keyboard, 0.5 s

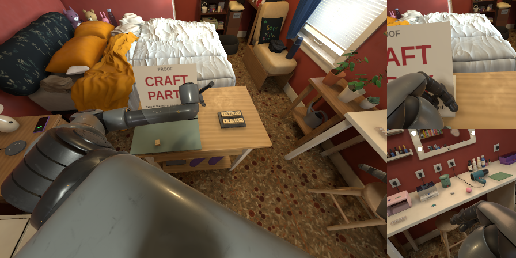R 534 369 70, 39 65 65, 83 6 -55, 96, tips 17 -13 122, 29 106 123, 6 107 125, -18 107 121. L 42 508 500, 47 87 14, 43 -9 -90, 20, tips 17 -21 124, 26 -72 125, 6 -44 75, -13 -40 67. Base. Head 27 58. Camera 1449, 0 84 54, 100 0 0

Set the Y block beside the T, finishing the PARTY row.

L> a10 w4 q1 x1
